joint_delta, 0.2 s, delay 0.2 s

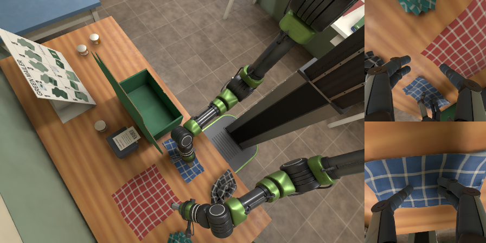R joints -3 6 80 39 -82 94, 504 -131 18, 0 -1 -100, -9 -100 1, 48, tips 0 -33 146, 12 32 147, -12 32 147. L joints -13 22 76 25 -61 137, 651 46 122, 9 0 -100, 64 -77 6, 59, tips 0 39 146, 12 -37 147, -12 -37 147. Torso joints 708. Base. Camera 666 -112 934, -28 -19 -94, -79 60 12

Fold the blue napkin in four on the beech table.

R500501495500503497495t500503500i500496499m500497499 L500501499500500500501t500500500i500500500m500500500 B500500500
